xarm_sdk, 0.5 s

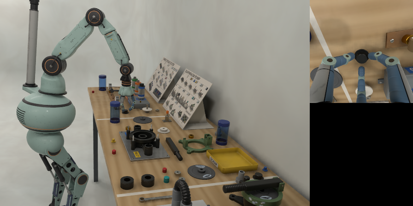R 290 -296 30, -1 1 -100, 92 39 -1, 39, tips 0 -27 146, 24 14 147, -24 14 146. Base. Camera -852 -1690 641, 68 67 -30, 72 -70 5
arm.set_servo_cartesian([290.1, -295.9, 30.4, -179.7, -0.6, 113.2])
arm.set_gripper_position(233)
arm.move_thumb(0.0, -27.1, 146.4)
arm.move_index(24.0, 13.9, 146.7)
arm.move_middle(-23.7, 14.1, 146.3)
base.move(0.0, 0.0, 0.0)

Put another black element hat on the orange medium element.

arm.set_servo_cartesian([290.5, -295.7, 19.6, -179.8, -0.4, 113.2])
arm.set_gripper_position(225)
arm.move_thumb(0.0, -24.7, 146.4)
arm.move_index(21.5, 12.4, 146.7)
arm.move_middle(-22.1, 13.0, 146.3)
base.move(0.0, 0.1, 0.0)
